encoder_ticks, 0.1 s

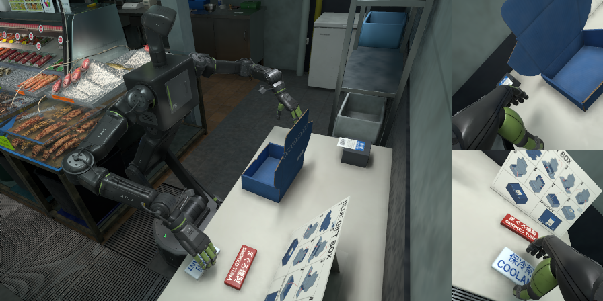R joints 32 79 -52 94 62 -37 28, 471 -474 47, 0 1 -100, 100 -8 -1, 72, tips 15 3 124, 21 91 125, 4 91 125, -12 91 122, -27 89 109. L joints 53 60 -51 109 59 -67 26, 510 264 154, -1 1 -100, -96 30 1, 86, tips 15 4 125, 21 -98 126, 4 -97 125, -13 -98 121, -27 -97 106. Torso joints 439. Base. Camera 849 -871 870, -42 68 -60, 88 48 -7
2415,2945,1454,3116,2754,1625,2368,72,15,3,124,21,91,125,4,91,125,-12,91,122,-27,89,109,2647,2728,1464,3287,2719,1283,2344,86,15,4,125,21,-98,126,4,-97,125,-13,-98,121,-27,-97,106,439,0,0,2048

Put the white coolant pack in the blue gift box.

2428,2928,1403,3086,2738,1666,2373,64,15,9,124,21,86,125,4,86,125,-12,87,122,-27,87,110,2646,2728,1464,3287,2718,1284,2343,86,15,4,125,21,-98,126,4,-98,125,-13,-98,121,-28,-98,106,439,0,0,2048
